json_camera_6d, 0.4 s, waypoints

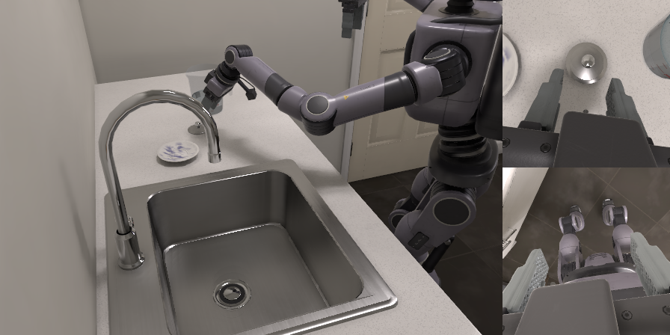R 305 -418 1319, 2 84 54, 47 -49 74, 94. L -133 -180 1316, -48 57 67, 44 -50 74, 50. Camera 1549, -3 -84 -54
{"right": {"position": [0.305, -0.418, 1.319], "rotation": [-0.884, -0.234, 0.406, 0.468, -0.486, 0.738], "gripper": 0.094}, "left": {"position": [-0.133, -0.180, 1.316], "rotation": [-0.759, -0.651, 0.016, 0.444, -0.500, 0.743], "gripper": 0.050}}

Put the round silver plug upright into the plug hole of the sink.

{"right": {"position": [0.305, -0.418, 1.319], "rotation": [-0.883, -0.233, 0.406, 0.468, -0.486, 0.738], "gripper": 0.094}, "left": {"position": [-0.172, -0.140, 1.367], "rotation": [-0.789, -0.613, -0.048, 0.357, -0.521, 0.775], "gripper": 0.050}}
